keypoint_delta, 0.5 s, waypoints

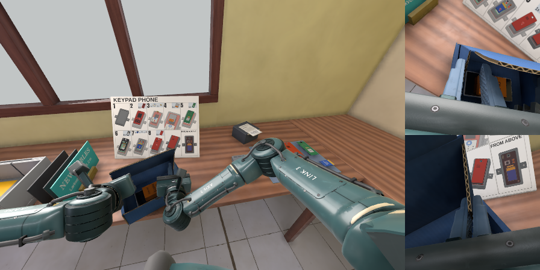R -121 432 391, -25 12 96, 96 12 24, 4. L -261 376 270, -34 60 72, 87 -10 49, 22. Base. Head -14 35. Camera 541, 0 58 81, 100 0 0

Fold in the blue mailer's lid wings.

R498502499509501503501499501 L521524465498537465506530469 B500500500
